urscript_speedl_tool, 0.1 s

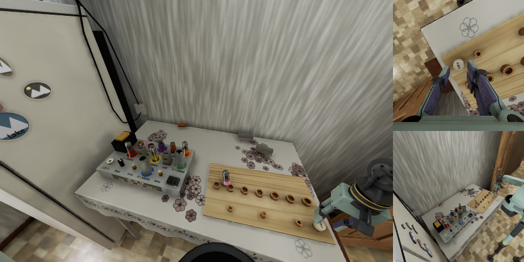R 425 485 156, 0 100 0, -78 0 63, 38. Base. Head 20 38. Camera 563, 0 62 79, 100 0 0

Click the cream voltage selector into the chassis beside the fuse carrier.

speedl(in_tool([-0.001, 0.000, 0.012, 0.00, 0.00, 0.37]), a=5)
rq_move(175)
set_base([0.000, 0.000, 0.00])
set_head([0.00, 0.00])
